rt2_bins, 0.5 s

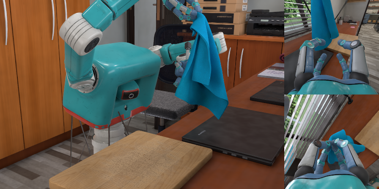R 563 -288 379, 83 -23 -51, -48 15 -86, 0, tips 0 -6 120, 7 0 121, 0 7 120, -9 0 122. L 495 -182 169, 47 -88 -4, -61 -36 71, 45, tips 0 30 123, 30 0 123, 0 -29 123, -30 0 123. Camera 952 -1126 399, -54 80 -27, 83 56 0

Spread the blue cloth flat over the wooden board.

0 128 128 128 128 128 128 255 128 128 128 128 128 128 128 128 128 128 128 128 128 128 128 128 128 128 163 128 128 128 128 128 128 128 128 128 128 128 128
